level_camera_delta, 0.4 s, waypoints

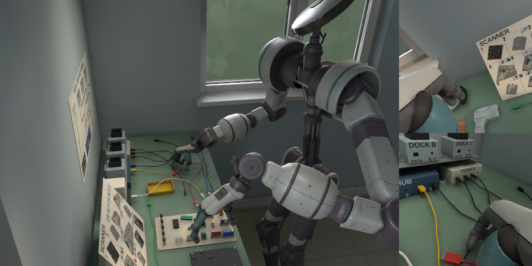R -105 1167 1693, -27 91 -32, -71 3 70, 14, tips 24 34 133, 26 83 135, 9 55 92. L 54 859 911, 0 100 0, 89 0 46, 119, tips 21 13 152, 30 -130 154, 6 -130 154. Base. Camera 1911, 0 49 87, 100 -1 0

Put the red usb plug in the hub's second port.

R482526490500498500501t500500500i500500500m500500500 L500500500t500500500 B500500500
